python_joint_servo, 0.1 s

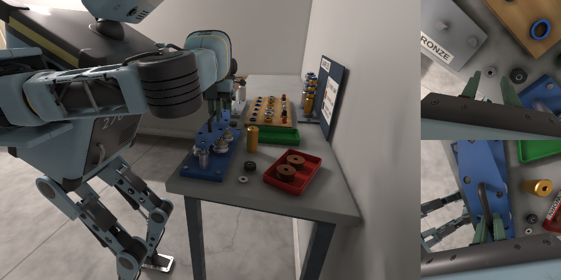R joints 124 -2 -84 96 95 -95 8, 390 100 129, 0 2 -100, 100 -1 0, 12. L joints 111 85 -86 131 -93 87 -104, 368 379 44, 1 -1 -100, 49 -87 1, 42. Torso joints 364. Base. Camera 569 -535 374, -27 85 -45, 96 28 -4
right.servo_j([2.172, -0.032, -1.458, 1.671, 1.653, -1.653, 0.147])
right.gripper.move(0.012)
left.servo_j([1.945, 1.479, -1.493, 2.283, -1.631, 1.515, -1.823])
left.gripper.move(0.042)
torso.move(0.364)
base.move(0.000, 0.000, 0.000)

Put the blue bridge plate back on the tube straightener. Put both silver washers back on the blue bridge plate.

right.servo_j([2.151, -0.031, -1.482, 1.680, 1.632, -1.633, 0.150])
right.gripper.move(0.000)
left.servo_j([1.943, 1.480, -1.495, 2.285, -1.633, 1.513, -1.822])
torso.move(0.365)
